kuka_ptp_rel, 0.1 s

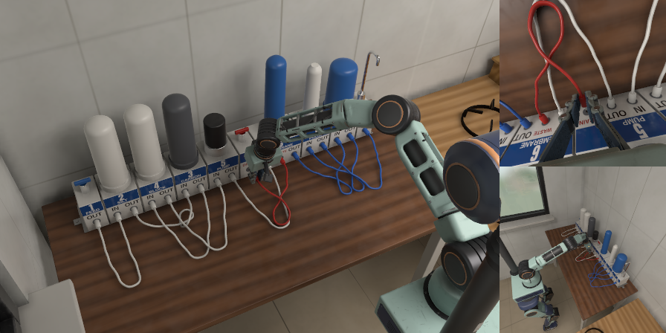R joints 3 64 44 77 -66 48 60, 673 223 64, 31 0 -95, -2 100 -1, 14. Torso joints 406. Base. Camera -321 665 1298, 62 -26 -74, -40 -92 -1

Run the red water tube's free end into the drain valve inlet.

PTP_REL {A1 -0.35, A2 0.92, A3 -0.09, A4 -1.54, A5 0.17, A6 0.21, A7 -0.84}
GRIP(0.0)
